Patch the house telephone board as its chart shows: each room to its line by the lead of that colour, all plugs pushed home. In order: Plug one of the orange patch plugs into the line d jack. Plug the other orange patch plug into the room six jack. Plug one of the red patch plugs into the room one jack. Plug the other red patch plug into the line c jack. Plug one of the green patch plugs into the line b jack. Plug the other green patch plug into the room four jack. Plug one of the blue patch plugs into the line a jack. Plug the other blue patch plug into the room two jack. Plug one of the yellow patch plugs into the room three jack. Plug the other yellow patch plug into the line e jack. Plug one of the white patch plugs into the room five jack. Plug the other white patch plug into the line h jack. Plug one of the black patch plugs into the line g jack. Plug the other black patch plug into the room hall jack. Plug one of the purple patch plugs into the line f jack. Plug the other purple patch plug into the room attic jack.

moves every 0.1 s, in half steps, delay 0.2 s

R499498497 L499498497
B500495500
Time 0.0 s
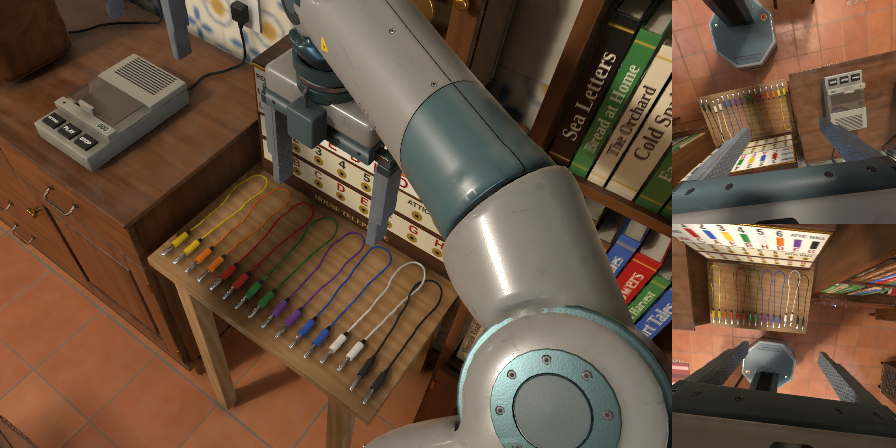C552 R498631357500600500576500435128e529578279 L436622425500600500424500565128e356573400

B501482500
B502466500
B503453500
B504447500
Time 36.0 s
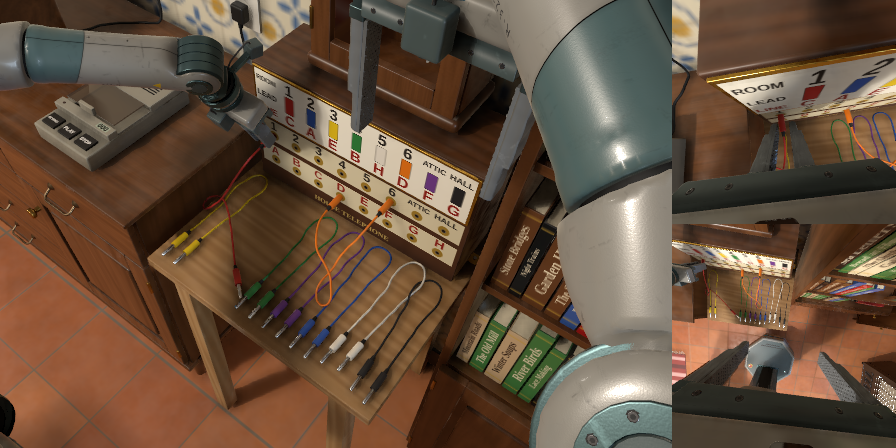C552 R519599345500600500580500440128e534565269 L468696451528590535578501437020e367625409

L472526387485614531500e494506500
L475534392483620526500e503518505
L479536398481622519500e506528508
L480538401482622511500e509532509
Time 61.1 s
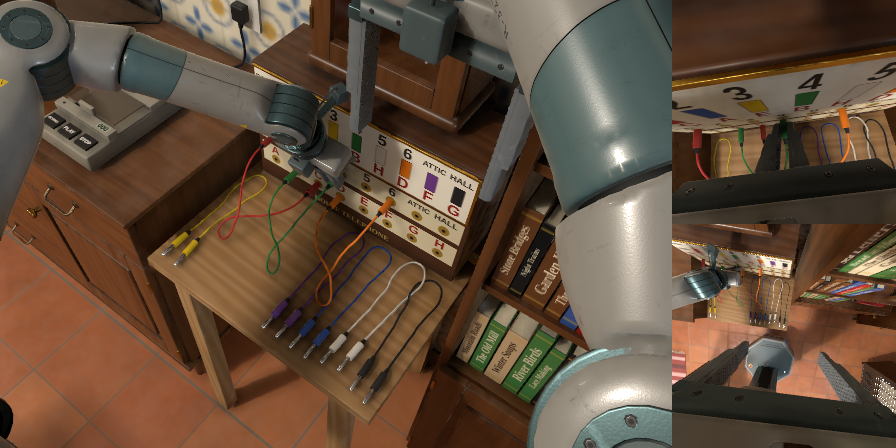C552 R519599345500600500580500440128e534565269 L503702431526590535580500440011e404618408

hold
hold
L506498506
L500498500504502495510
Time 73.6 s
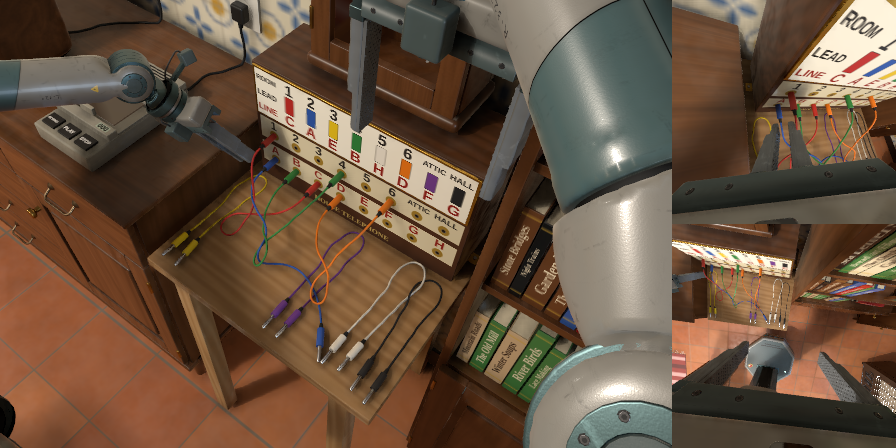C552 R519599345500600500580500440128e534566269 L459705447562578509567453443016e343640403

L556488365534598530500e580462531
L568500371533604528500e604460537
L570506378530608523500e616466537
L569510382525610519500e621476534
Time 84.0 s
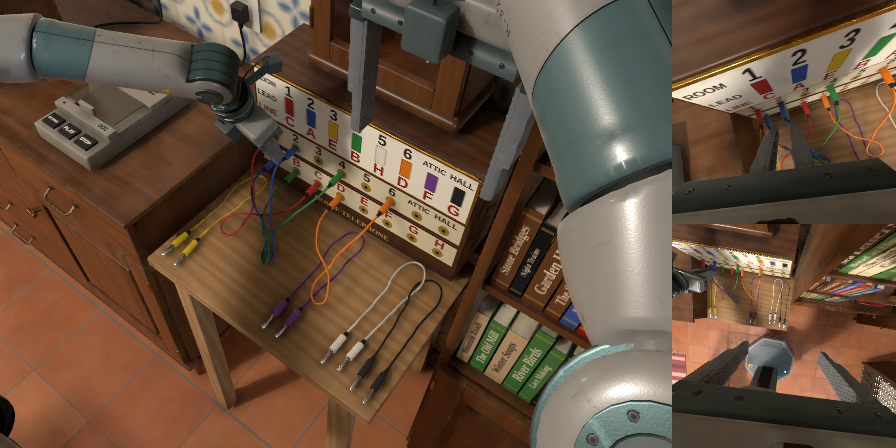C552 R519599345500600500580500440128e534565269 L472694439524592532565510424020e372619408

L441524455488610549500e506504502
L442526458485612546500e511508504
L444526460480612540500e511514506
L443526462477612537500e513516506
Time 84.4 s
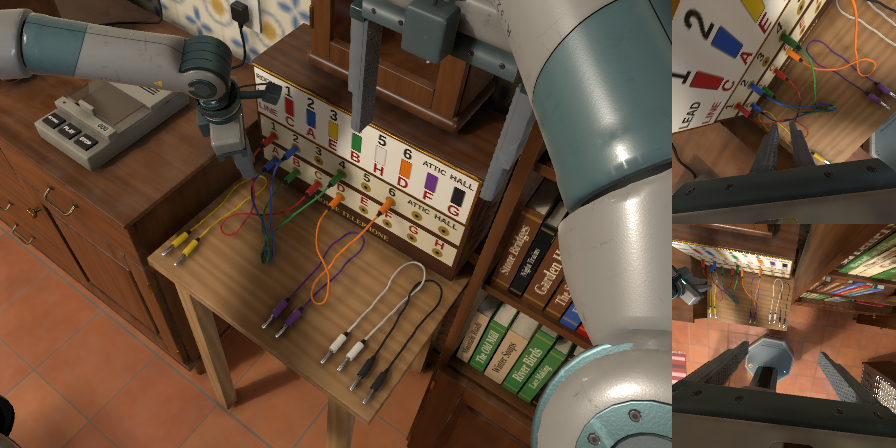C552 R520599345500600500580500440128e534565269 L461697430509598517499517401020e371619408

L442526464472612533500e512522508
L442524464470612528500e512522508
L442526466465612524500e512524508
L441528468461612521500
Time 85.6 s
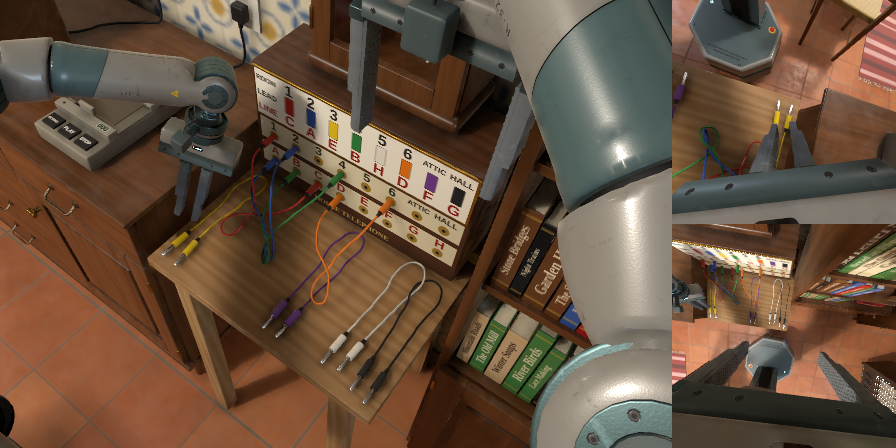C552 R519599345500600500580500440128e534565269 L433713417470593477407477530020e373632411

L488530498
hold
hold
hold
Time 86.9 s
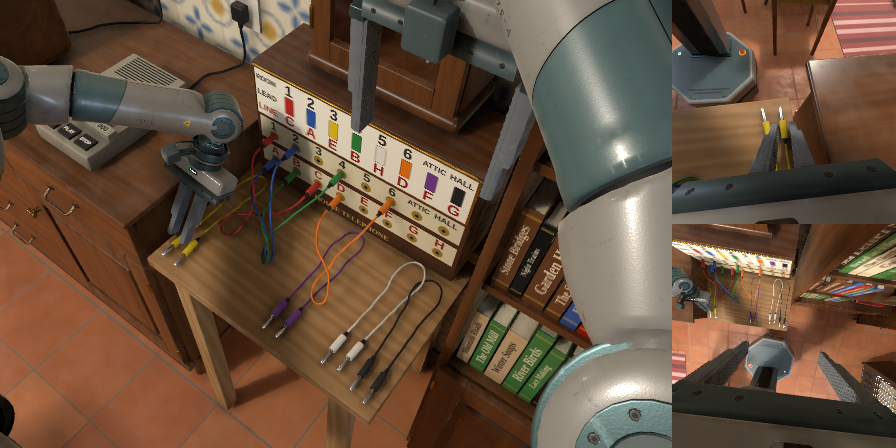C552 R519599346500600500580500440128e534565268 L427730417462588471422486561020e376642413

hold
L499500497500500500480
hold
hold
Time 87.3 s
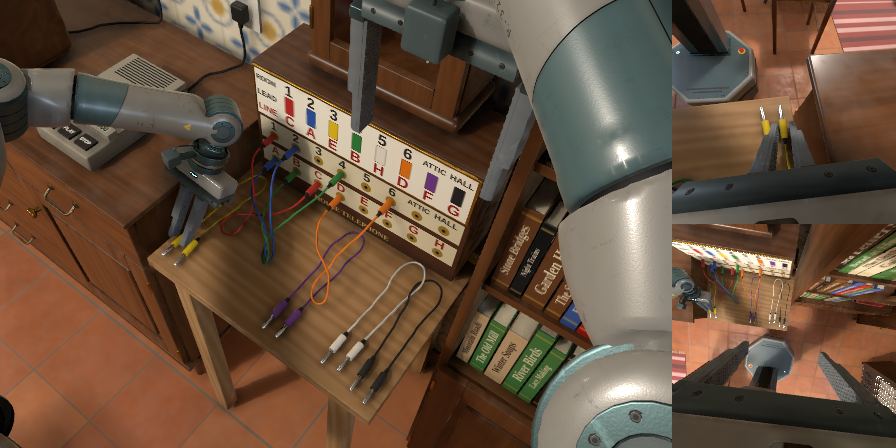C552 R519599345500600500580500440128e534565268 L427731417463588471422486561012e376642413

hold
L501498498
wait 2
L504472495504496501500
L511444493508490501500
L521414488523466501500e487448494
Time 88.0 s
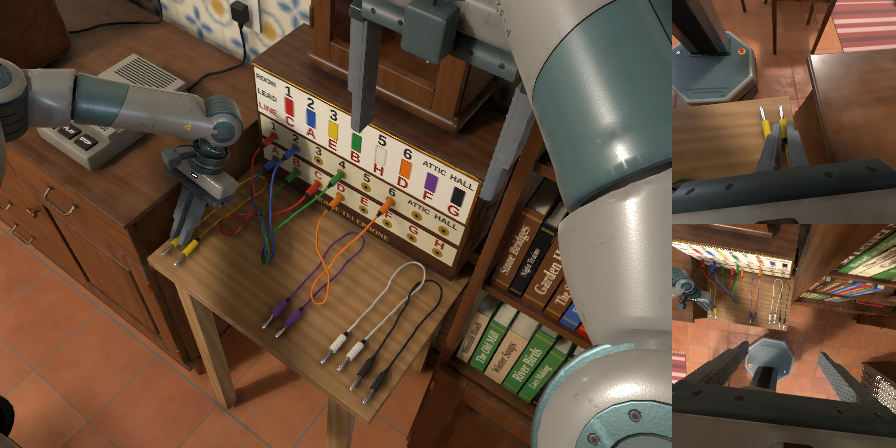C552 R519599345500600500580500440128e534565269 L427731417462588471422486561011e376643413

L530398485537440502500
L540396482548414501500
L549402480553402499500
L557414481552394496500e487442487
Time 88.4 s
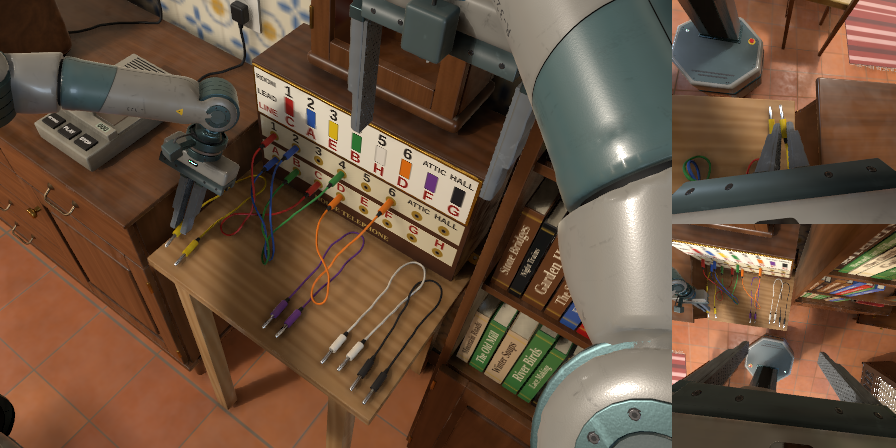C552 R520599345500600500580500440128e534565268 L431717415469592478409477534011e372633411

L563424483549392491500e494444487
L566432486546390488500e502446488
L569440489541390484500e508448488
L571446494539388479500
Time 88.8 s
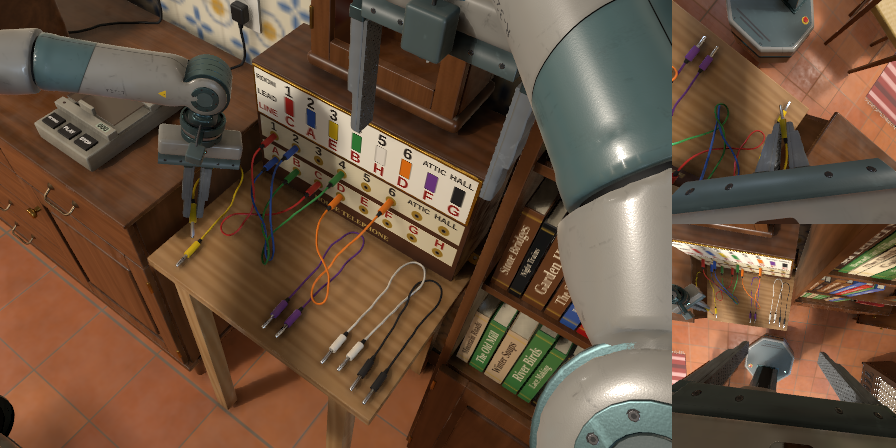C552 R520599345500600500580500440128e534565269 L440705413480597489405478478011e370626410

L576452500535388476500
L579458510531386470500
L582466515528388467500
L581472523523388463500e525476496
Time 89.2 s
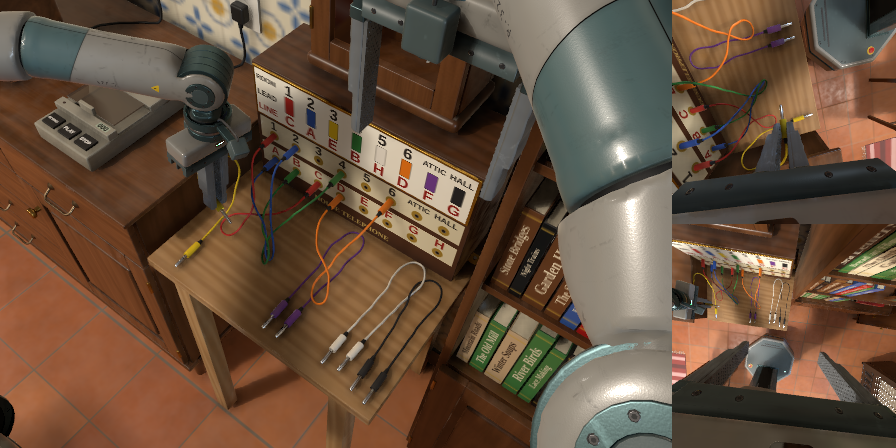C552 R519599345500600500580500440128e534565269 L453696413495600504442501418011e372616407

L581478529520388460500e528480497
L583484536515390456500e528486499
L585488541511390453500e534494501
L588492546509392448500
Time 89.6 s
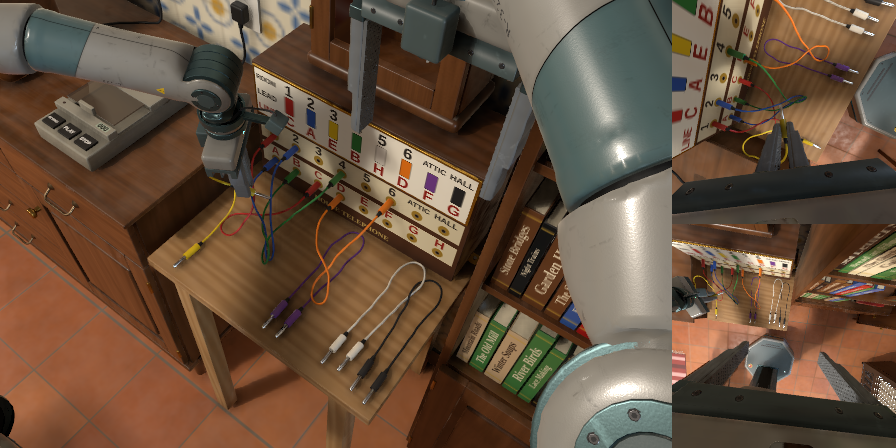C552 R519599345500600500580500440128e534565269 L465693417507598516495516401011e375614407

L589500551505394447500
L580518552503404446500
L564538549499418451500
L544550538501446466500
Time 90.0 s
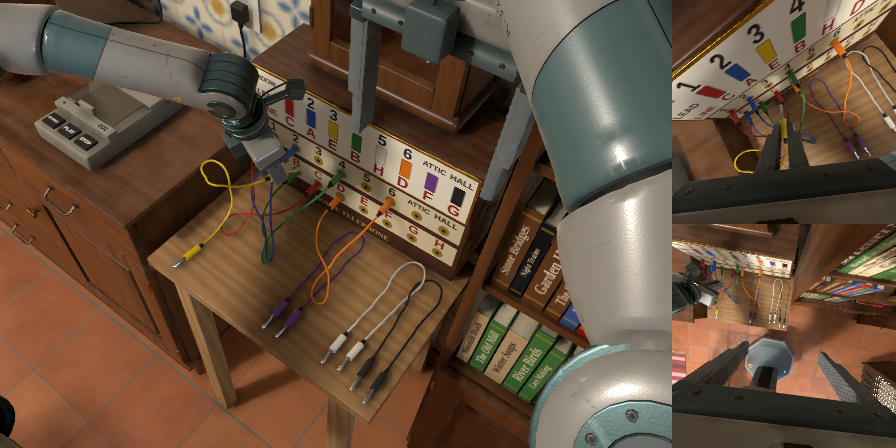C552 R520599345500600500580500440128e534565269 L479692425520594529557513419011e381613407

L527550526500470481500e522532511
L513534513
L504516506
hold
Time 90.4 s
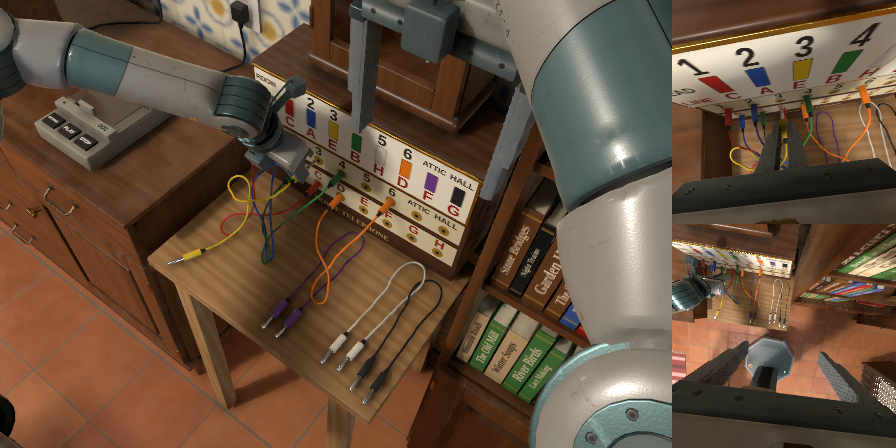C552 R519599346500600500580500440128e534565269 L486700431527589536580500439011e385619409

hold
hold
hold
hold
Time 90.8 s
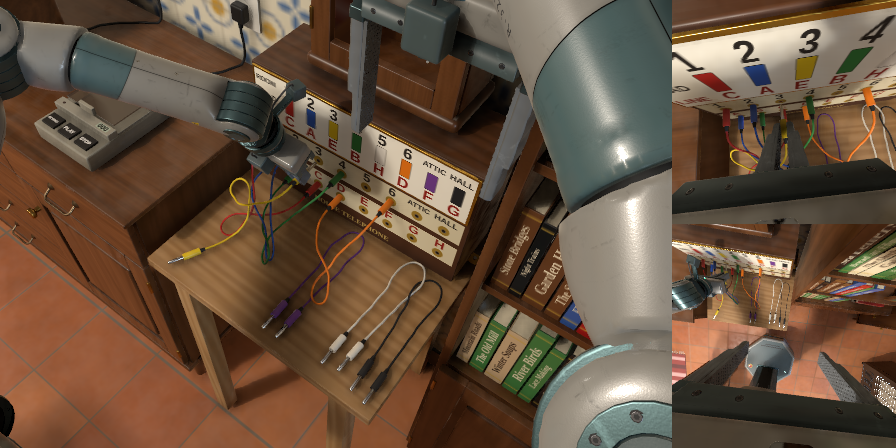C552 R519599345500600500580500440128e534565268 L486701432527589536580500440011e386620410

hold
hold
hold
hold
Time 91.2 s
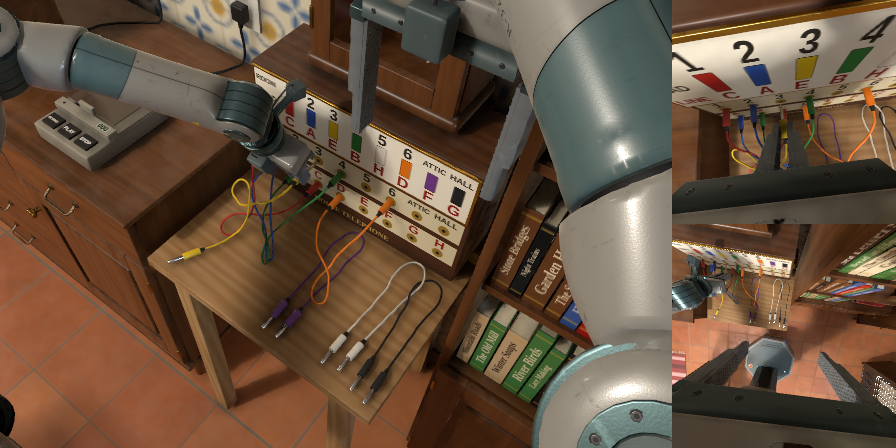C552 R520599345500600500580500440128e534565269 L486701432527589536580500440011e386620410

hold
L503498499
L506498502
L510498508
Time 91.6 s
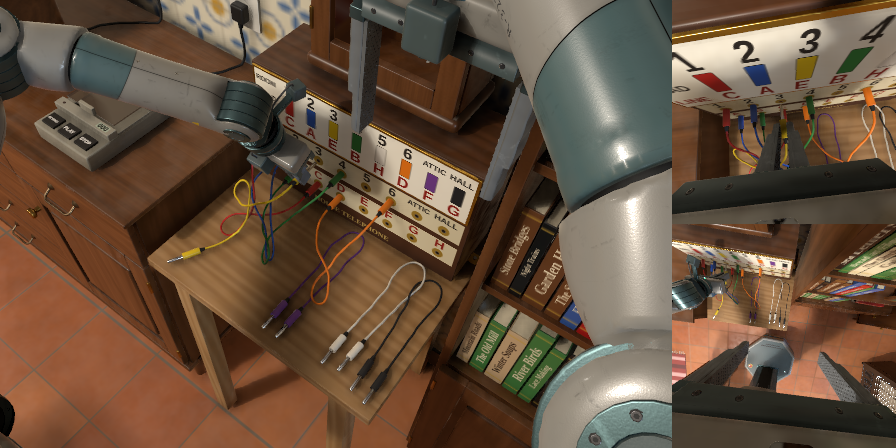C552 R520599345500600500580500440128e534565269 L486701432527589536580500440011e386620410

L515498513
L518496521
L521496526
L524496529
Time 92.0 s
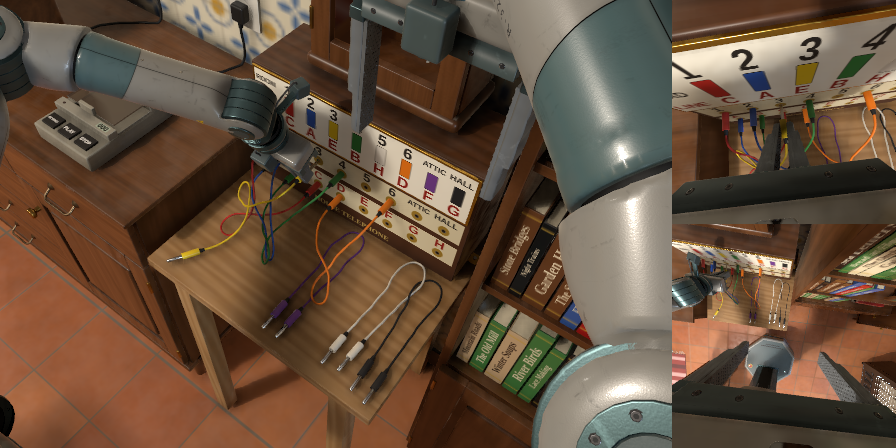C552 R519599345500600500580500440128e534565269 L488701434527589536580500440011e388620410

L526496530
L526496530
L524496529
L520496523
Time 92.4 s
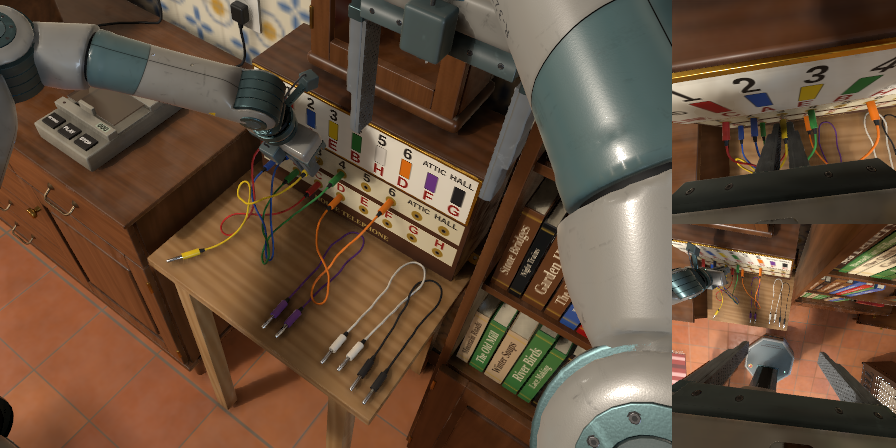C552 R519599345500600500580500440128e534565269 L491701438526590535580500440011e390621410

hold
L512496515
hold
hold
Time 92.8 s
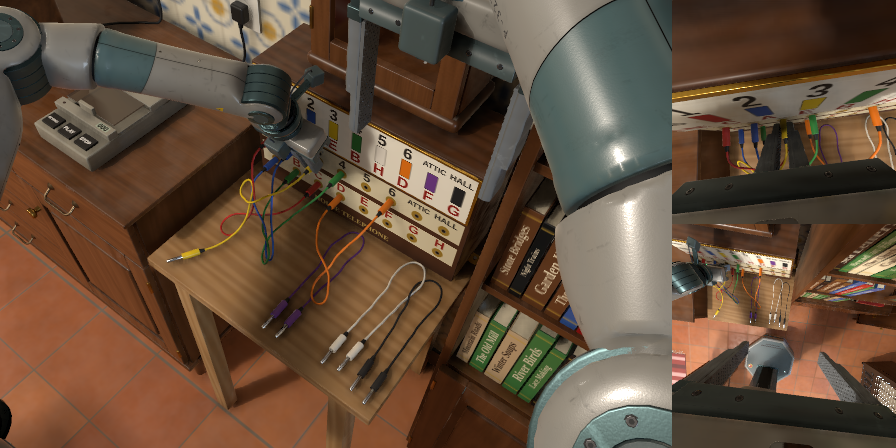C552 R519598345500600500580500440128e534565269 L492701439525590534580500440011e393621410

L506496506
L502496501506500496510e492496499
L501496498506500496508e492496499
Le494500500
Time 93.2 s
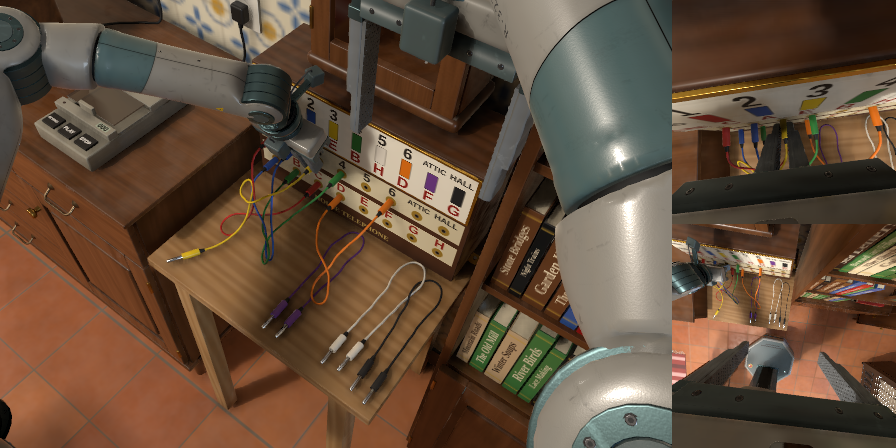C552 R520599345500600500580500440128e534565269 L493701440526590535580500440022e392621410

hold
L494490492
L488476485
L477460473499504502500
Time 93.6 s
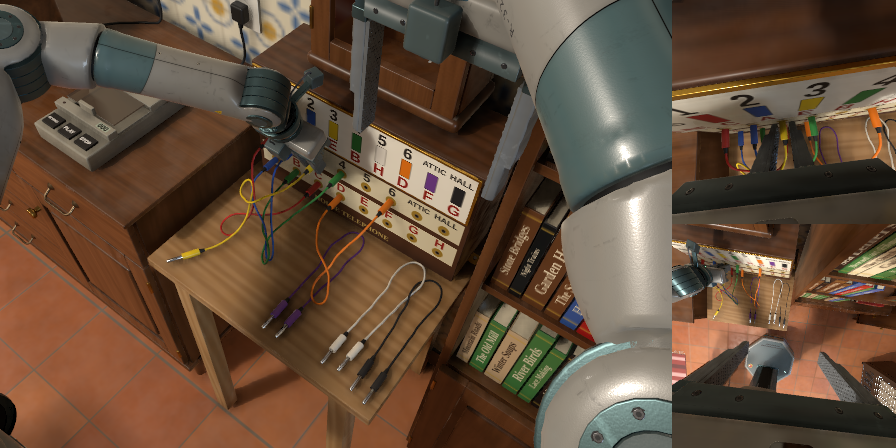C552 R520599345500600500580500440128e534565268 L492701439527589536580500440019e391621410

L459452459502524513500e467468491
L441458449506546527500e464464488
L434474444508572540500e468468489
L432492446506588551500
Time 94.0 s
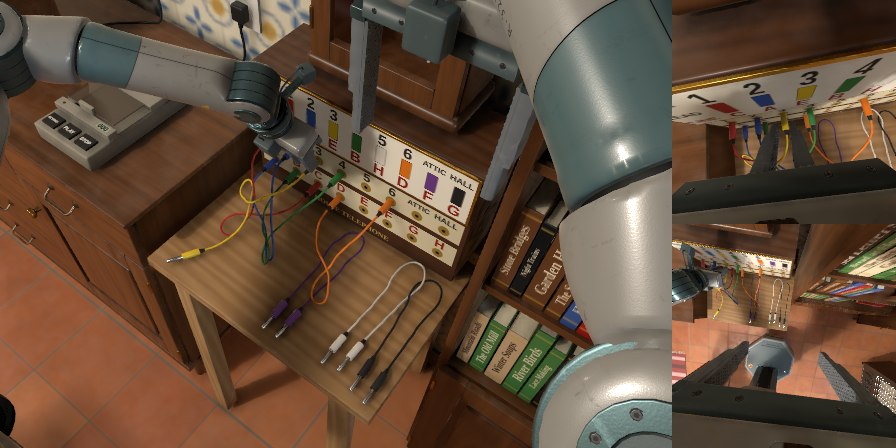C552 R520599346500600500580500440128e534565269 L488695435526590535576503435019e388618409

L436506451503598554500
L441514457499602554500
L444520460496604551500
L446520461494606549500e504502501
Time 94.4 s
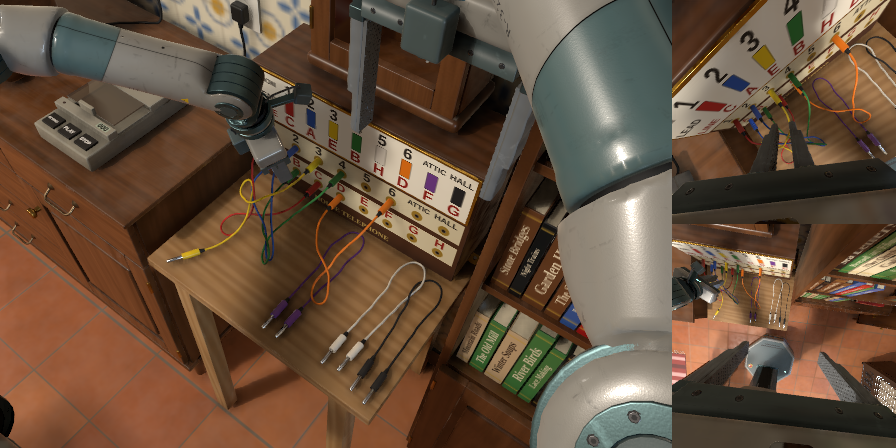C552 R519599345500600500580500440128e534565269 L477694427517594528534521408019e383614408

L445522463491608546500e504504501
L447522463488608542500e506506502
L448522466485608539500e507514504
L448522468481608538500e504516506
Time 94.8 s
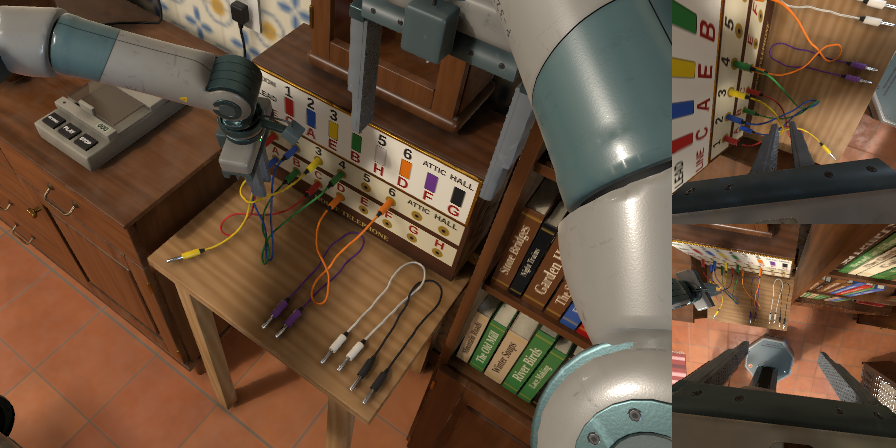C552 R519599345500600500580500440128e534565269 L468698421505598518471519406019e382614408

L445522469478610535500e502520507
L444520471475610532500e504522508
L444520473470610528500e502524507
L445520475468608527500
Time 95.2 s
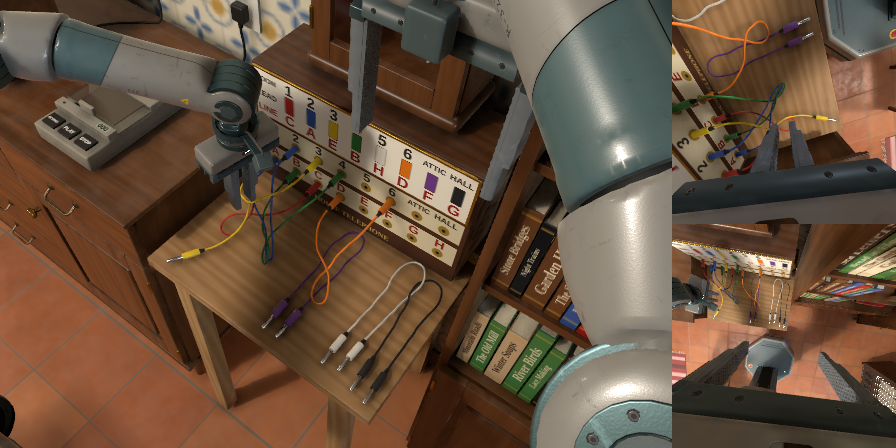C552 R520599345500600500580500440128e534565269 L460702416493599509420499440019e382616408

L444524477465608524500
L442524478461608521500
L439526480456608517500e501534509
L439528482454606516500
